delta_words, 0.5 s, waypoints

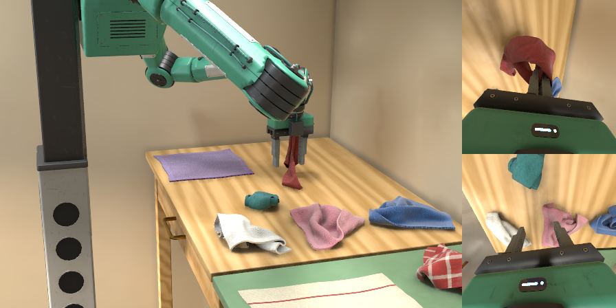R 149 538 1665, -2 100 -2, 93 2 36, 61. L 212 518 2006, 50 87 -6, 87 -50 -3, 4. Base. Camera 846, 0 30 95, 100 0 0

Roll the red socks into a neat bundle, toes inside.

R right 0 L down 38 away 44 tipnear 4 ccw 8 tipright 14 close 3 B500500500
